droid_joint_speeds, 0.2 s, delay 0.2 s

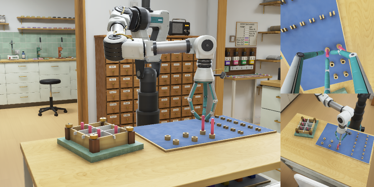R joints 63 38 -72 100 68 -93 114, 592 -173 845, 0 0 -100, 55 -84 0, 25, tips 0 -19 200, 17 10 199, -16 9 199. Torso joints 384. Base. Camera 1464 -1134 1145, -80 58 -16, 59 81 0

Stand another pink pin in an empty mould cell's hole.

[0.00, 0.00, 0.00, 0.00, 0.00, 0.00, 0.00, 0.88, 0.000, 0.025, 0.000, -0.015, -0.008, 0.005, 0.011, -0.007, 0.005, 0.000, 0.000, 0.000, 0.00]
